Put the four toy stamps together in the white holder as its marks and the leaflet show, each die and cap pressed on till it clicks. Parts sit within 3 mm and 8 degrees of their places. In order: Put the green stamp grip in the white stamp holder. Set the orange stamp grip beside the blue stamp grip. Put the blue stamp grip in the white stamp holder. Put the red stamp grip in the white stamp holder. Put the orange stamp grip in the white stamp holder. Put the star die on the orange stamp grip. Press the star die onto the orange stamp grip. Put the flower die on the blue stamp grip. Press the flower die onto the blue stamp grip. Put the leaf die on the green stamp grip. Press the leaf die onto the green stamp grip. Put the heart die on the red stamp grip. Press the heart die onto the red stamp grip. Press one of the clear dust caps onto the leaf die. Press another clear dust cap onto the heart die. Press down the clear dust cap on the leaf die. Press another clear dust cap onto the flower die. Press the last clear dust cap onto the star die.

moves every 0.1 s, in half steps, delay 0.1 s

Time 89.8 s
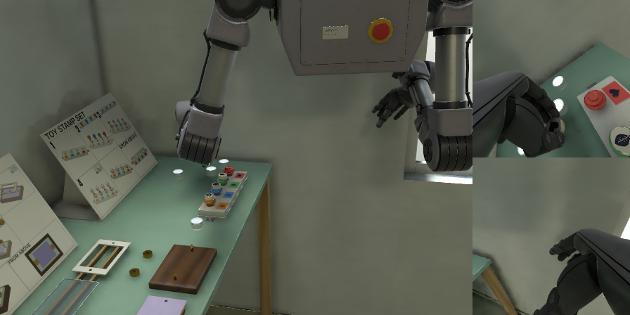C524 R602638622443581511521501598096t515488623i526605624m505606625r484606622l460602603e611620515 L470676643499600500475499403020t515473624i522438626m505437625r488458556l472461552e473620540

L570500503499558496500
L562500502498548498500
L548504502500534498500
L536508501500522498500
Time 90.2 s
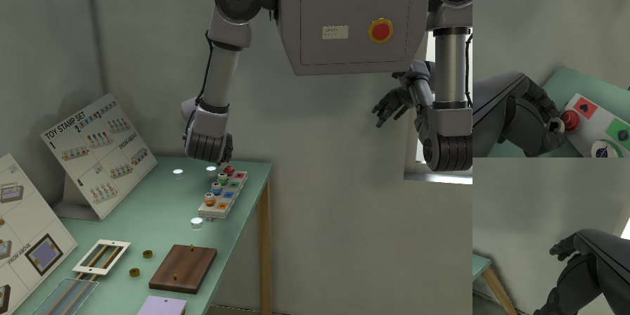C524 R602638622443581511521501598096t515488623i526605624m505606625r484606622l460602603e611620515 L484676643499600500440500420020t515473624i522438626m505437625r488458556l472461552e477621545

L518508500498512498500
L506508501
hold
L500502500
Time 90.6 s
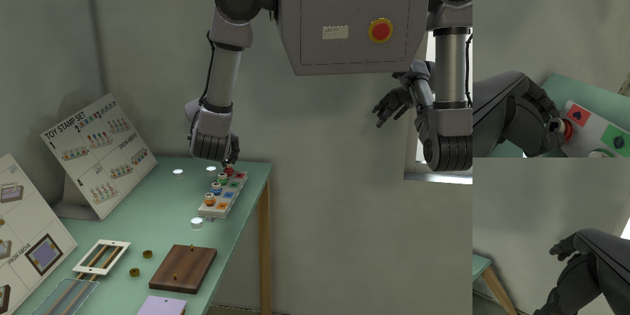C524 R602638622443581511521501598096t515488623i526605624m505606625r484606622l460602603e611620515 L487678643500600499434500424020t515473624i522438626m505437625r488458556l472461552e480622547

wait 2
L500502500
L502504500
L504506500
L502508500
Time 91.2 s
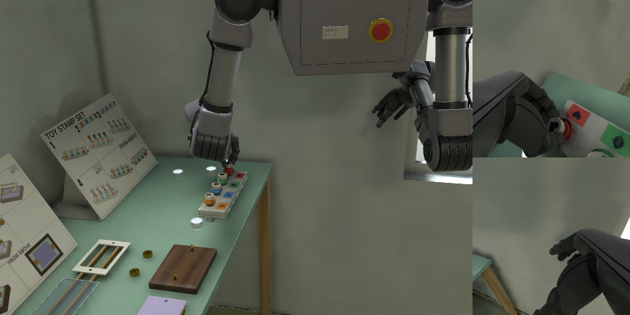C524 R602638622443581511521501598096t515488623i526605624m505606625r484606622l460602603e611620515 L487678643500600499435500424020t515473624i522438626m505437625r488458556l472461552e480622548

L500508500
L500508500
L500510500
L500510500
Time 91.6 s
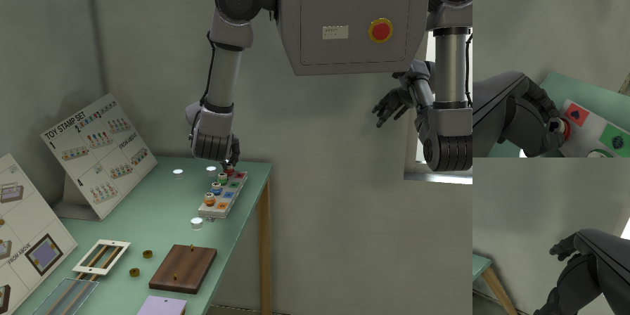C524 R602638622443581511521501598096t515488623i526605624m505606625r484606622l460602603e611620515 L488680643500600499435500424020t515473624i522438626m505437625r488458556l472461552e480622548

L500508500
hold
hold
hold
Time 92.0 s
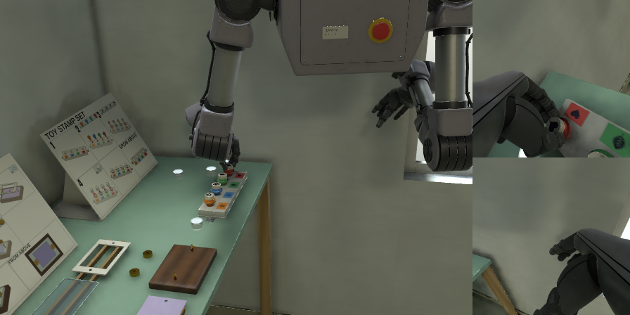C524 R602638622443581511521501598096t515488623i526605624m505606625r484606622l460602603e611620515 L488680644500600500435500424020t515473624i522439626m505438625r488458556l472461552e481622548

Lt501489497i500506498m500504498
L500504498500498500500t500501500i500501500m500501500
Li500499500m500499500
hold
Lt500499500i500499500m500498500
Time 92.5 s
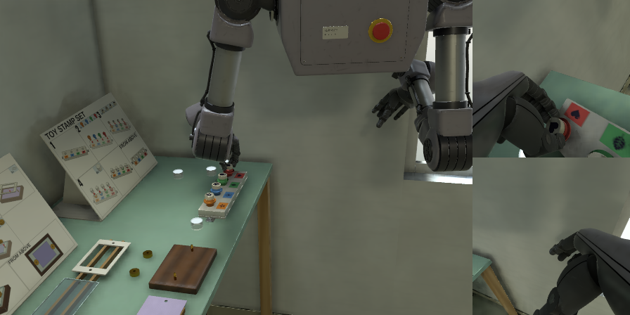C524 R602638622443581511521501598096t515488623i526605624m505606625r484606622l460602603e611620515 L488680644500600500435500424023t514475624i522438626m505437625r488458556l472461552e481622548

L500498498t500501500i500499500
L500486498t500504500i501495500m500495500
L498474498i501492499m500495500r500501505l500501504
L487478488t501502500i501494500l500502505
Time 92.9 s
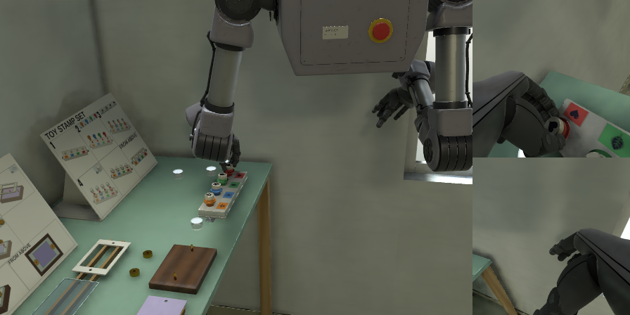C524 R602638622443581511521501598096t515488623i526605624m505606625r484606622l460602603e611620515 L488680643500600500435500424027t514476624i522435626m505434625r488458556l472461552e481622547

L479492477t501499500r500500506l500502505
L477502475r500501505l500501504
L484506484t500498500r500501504l500500503
L493510493i500501500r500501503
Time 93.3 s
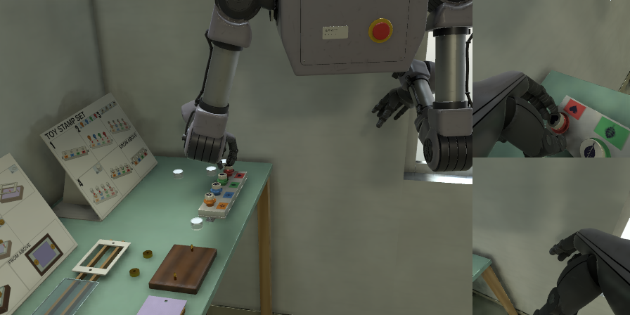C524 R602638622443581511521501598096t515488623i526605624m505606625r484606622l460602603e611620515 L484677640500600500435500424033t515478624i523429626m505430625r489459563l473463557e476621544

L499514496
L499518496
L499520496m500499501
L497520494
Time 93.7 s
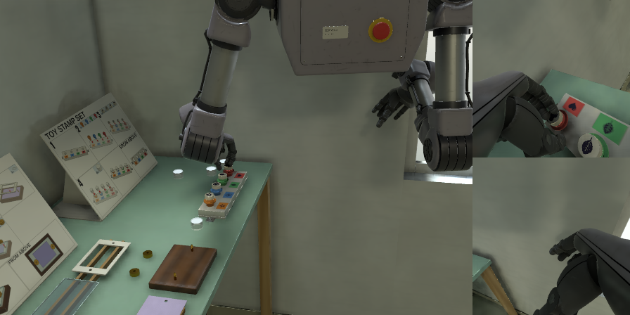C524 R602638622443581511521501598096t515488623i526605624m505606625r484606622l460602603e611620515 L484678639501600501435501424031t515476624i523430625m505431624r489460566l473462559e475620543

L497520494m500498501
hold
Li500499500
L495518491t500502500i500497501m500495502
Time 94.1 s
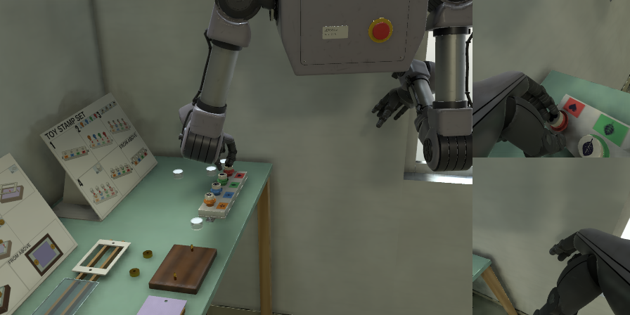C524 R602638622443581511521501598096t515488623i526605624m505606625r484606622l460602603e611620515 L484678640502600501435502424030t515476624i522431625m505432624r489460566l473462559e475620543

L495508491t500505500i501492501m500490502
L497498494t500508500i501488501m500485502
L496490501t500508500i501487500m500485501
L494484513t500505500m500488501
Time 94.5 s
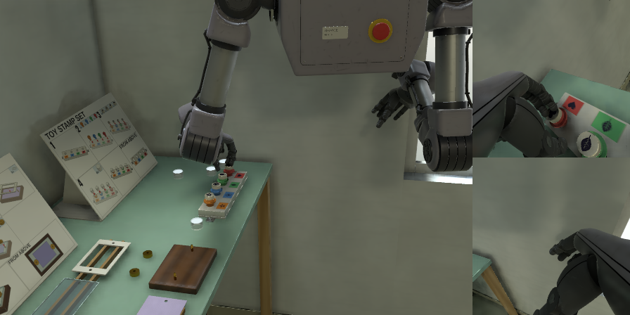C524 R601638622443581511521501598096t515488623i526605624m505606625r484606622l460602603e611620515 L483677639501600500435501424046t515482624i523421626m505421626r489460566l473462559e474620542

L481484536500498502500i500500499m500499500
L469488557500496502500i500504500m500505499
L461496572500492500500m500506499
L460504576500492500500
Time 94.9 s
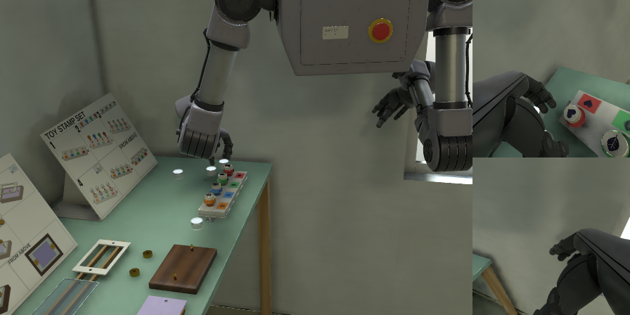C524 R602638622443581511521501598096t515488623i526605624m505606625r484606622l460602603e611620515 L479675647500600500437500423052t515486624i524419625m505418626r489460566l473462559e473620549

L466522562500492500500
L476538543500494500500
L487544521
L495536507500498502500
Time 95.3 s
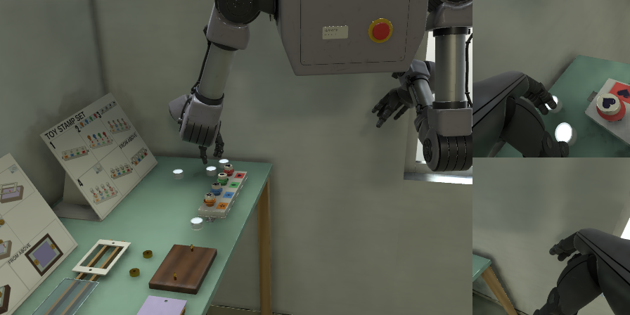C524 R602638622443581511521501598096t515488623i526605624m505606625r484606622l460602603e611620515 L472680659501600499441500419051t515486624i523420625m505420625r489460566l473462559e473617563

L500522500
L502512500
hold
L500502500
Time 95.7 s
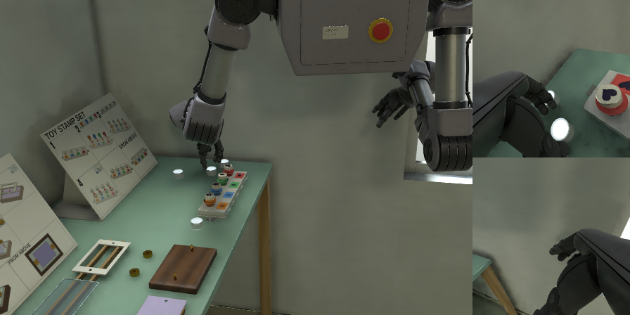C524 R602638622443581511521501598096t515488623i526605624m505606625r484606622l460602603e611620515 L472684659500600499441499419051t515486624i523420625m505420625r489460566l473462559e474617565

hold
hold
L500514500t500499500i500502500m500502500
L500528500t500496500i500505500m500505500
L500532500m500505500
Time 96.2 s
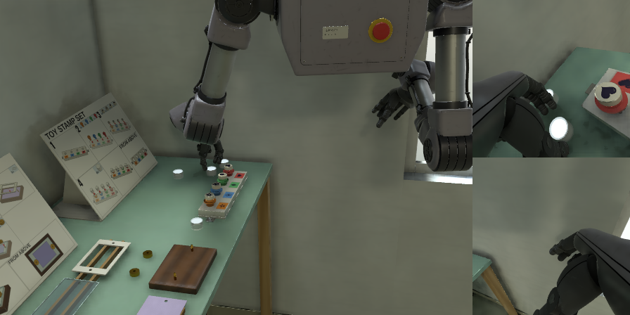C524 R602638622443581511521501598096t515488623i526605624m505606625r484606622l460602603e611620515 L472686659500600499441499419049t515486624i523421625m505421625r489460566l473462559e475617566

L500524500t500496500i500505500m500505500
L500514500t500496500i500505500m500505500
Lt500496500i500505500m500505500
Lt500496500i500505500m500505500
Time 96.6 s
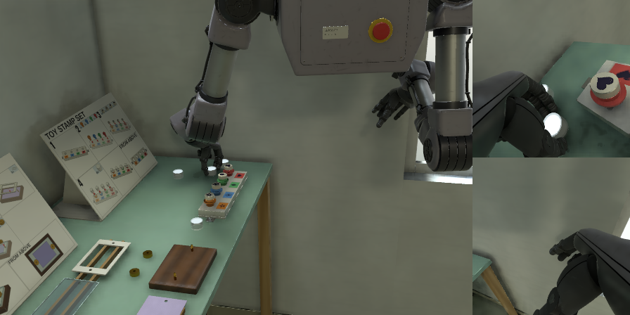C524 R602638622443581511521501598096t515488623i526605624m505606625r484606622l460602603e611620515 L472691659500600499441499419037t515480625i523428625m505428625r489460566l473462559e476617568

Lt500495500i500505500m500505500
Lt500495500i500505500m500505500
Lt500500499i500505500m500501500
Lt500493498i500503499m500503498
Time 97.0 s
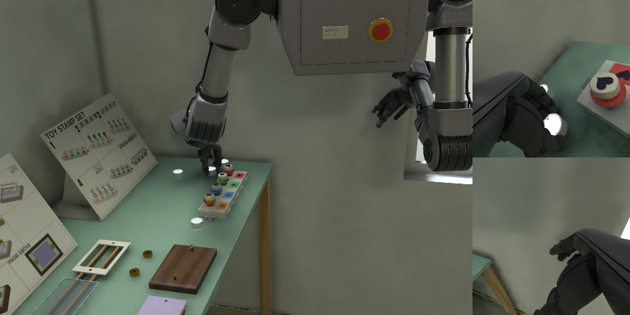C524 R602638622443581511521501598096t515488623i526605624m505606625r484606622l460602603e611620515 L472691659500600499441499419030t515477625i522433626m505433626r489460566l473462559e476617568

L500496500t502478494i499509497m500509496r500500498l500500498
L500480500t503465488i499514495m500515494r500500497
L498458500t504464486i499517494m500517493r500500497l500500497
L499432496m500518493r500500497
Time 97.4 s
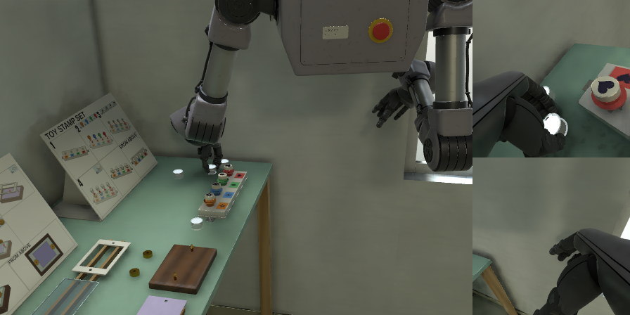C524 R602638622443581511521501598096t515488623i526605624m505606625r484606622l460602603e611620515 L472688659500600499441499419026t515474624i522434625m505433625r489460563l473462557e475617567

L504416486t504466487i499518494m500519492r500500497l500500498
L514434455r500500497l500500498
L524464424r500500497l500500498
L531490401
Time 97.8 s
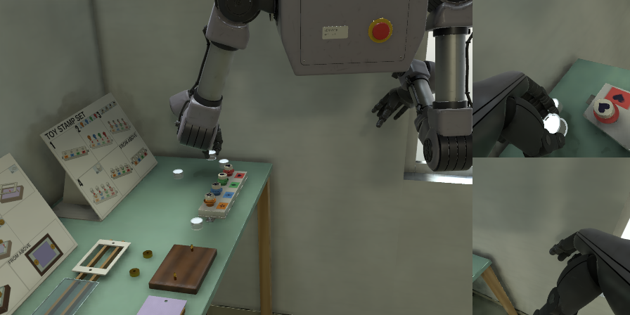C524 R602638622443581511521501598096t515488623i526605624m505606625r484606622l460602603e612620515 L474674653499600500441499419026t515474624i522435625m505433625r489460560l473462555e471618558

L533498399r500499498l500499498
L530500409
L524502420
L520506440r500499499l500499499
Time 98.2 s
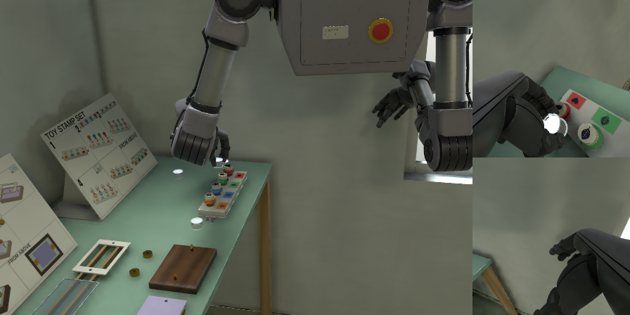C524 R602638622443581511521501598096t515488623i526605624m505606625r484606622l460602603e612620515 L480673634500600500441499419026t515474624i522435625m505433625r488459557l473462553e470619538

L513508459
L506508481
L503506494t505465486r500499499l500499499
hold
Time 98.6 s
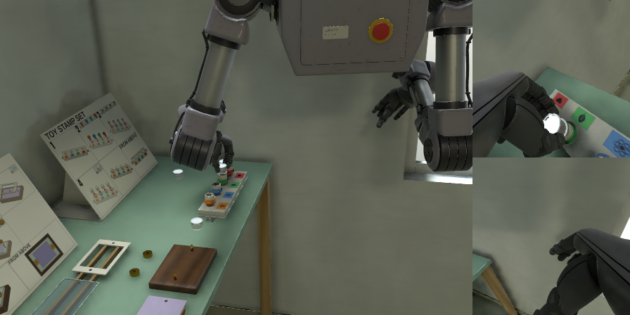C524 R602638622443581511521501598096t515488623i526605624m505606625r484606622l460602603e611620515 L482674627500600499441499419026t515474624i522435625m505433625r488458557l472461552e471618529

L500502500
hold
hold
hold
L502504498
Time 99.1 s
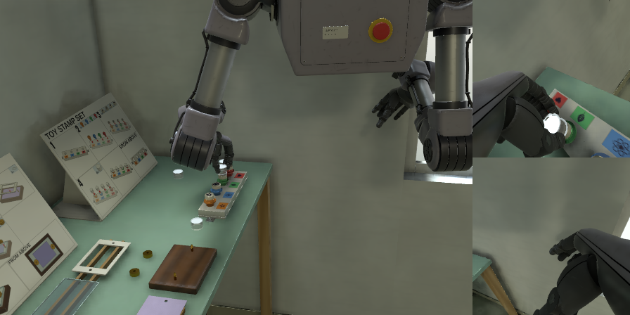C524 R602638622443581511521501598096t515488623i526605624m505606625r484606622l460602603e611620515 L482675626500600499441499419026t515474624i522435625m505433625r488457556l472460551e471618529

L502508498
L502510498
L500508500
L500508500
